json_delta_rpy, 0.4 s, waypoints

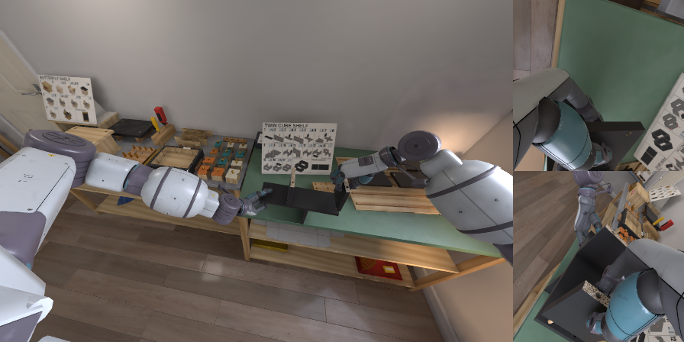R 601 -245 253, 17 0 -98, 5 100 0, 10, tips 22 42 153, 30 71 154, 6 72 154. L 614 42 121, 74 -68 0, 0 0 100, 10, tips 21 -38 154, 29 -68 153, 6 -68 153. Base. Camera 129 13 756, 70 12 -71, 17 -99 0

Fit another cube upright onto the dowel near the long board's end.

{"right": {"position": {"x": -0.6, "y": -0.6, "z": -10.2}, "rotation": {"roll": 0.0, "pitch": 0.1, "yaw": 0.0}, "grip": 0.00, "thumb": {"thumb_x": 2.8, "thumb_y": 16.0, "thumb_z": -5.0}, "index": {"index_x": -0.1, "index_y": -11.8, "index_z": -4.2}, "middle": {"middle_x": 0.2, "middle_y": -5.5, "middle_z": -2.3}}, "left": {"position": {"x": -0.3, "y": 1.5, "z": -3.8}, "rotation": {"roll": 0.0, "pitch": 0.1, "yaw": 0.1}, "grip": 0.00, "thumb": {"thumb_x": 1.3, "thumb_y": -15.4, "thumb_z": -4.1}, "index": {"index_x": 0.5, "index_y": 9.0, "index_z": -4.2}, "middle": {"middle_x": 0.7, "middle_y": 5.4, "middle_z": -3.0}}, "base": {"forward": 0.0, "left": -0.1, "turn_left": 0.0}}
